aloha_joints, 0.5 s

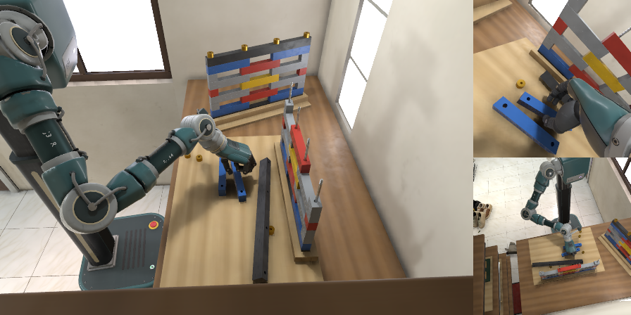R joints 23 43 -45 108 18 -67 50, 515 -156 60, 0 0 -100, 100 1 0, 30, tips 15 24 124, 24 69 125, 6 69 125, -10 40 66, -21 39 60. Torso joints 769. Base. Camera 417 -797 743, 11 71 -70, 99 -17 -2
[0.395, 0.746, -0.789, 1.890, 0.316, -1.174, 0.866, 0.31, 0.015, 0.024, 0.124, 0.024, 0.069, 0.125, 0.006, 0.069, 0.125, -0.010, 0.040, 0.066, -0.021, 0.039, 0.060, 0.769, 0.000, 0.000, 0.000]

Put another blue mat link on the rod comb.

[0.380, 0.736, -0.815, 1.841, 0.285, -1.117, 0.885, 0.16, 0.015, 0.031, 0.124, 0.024, 0.062, 0.125, 0.006, 0.061, 0.125, -0.010, 0.040, 0.066, -0.021, 0.039, 0.060, 0.769, 0.000, 0.000, 0.000]
